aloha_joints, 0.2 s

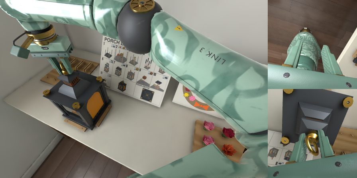R joints 109 -18 -98 38 142 -112 110, 543 99 290, 0 0 -100, 32 95 0, 24. L joints 74 94 -73 140 118 -101 -52, 299 370 198, 0 -1 -100, 77 -63 0, 40. Torso joints 312. Base. Head -20 51. Camera 147 -26 582, 59 -22 -78, -35 -94 0
[1.291, 1.649, -1.270, 2.435, 2.052, -1.765, -0.916, 0.37, 1.909, -0.307, -1.716, 0.664, 2.476, -1.946, 1.921, 0.22, 0.312, 0.000, 0.000, 0.000, -0.357, 0.890]

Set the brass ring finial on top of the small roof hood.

[1.291, 1.649, -1.271, 2.434, 2.052, -1.763, -0.917, 0.37, 1.909, -0.306, -1.726, 0.670, 2.477, -1.927, 2.411, 0.16, 0.312, 0.000, 0.000, 0.000, -0.356, 0.890]
